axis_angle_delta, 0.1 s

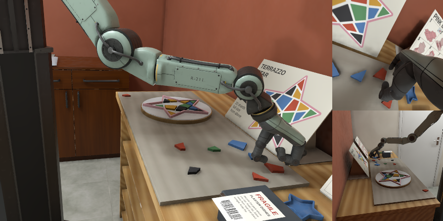R 702 344 38, -1 0 -100, 81 59 -1, 29, tips 22 23 129, 22 89 130, 8 53 90, -13 49 79. Base. Camera 854 -368 409, -58 74 -34, 77 63 7

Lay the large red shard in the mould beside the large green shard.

position: 0.1 0.1 -0.2; rotation: -0.02 -1.00 0.09 0.3; gripper: 2.8; thumb: 0.0 0.0 0.0; index: 0.0 0.0 0.0; middle: 0.0 0.0 0.0; ring: 0.0 0.0 0.0
base: 0.0 0.0 0.0
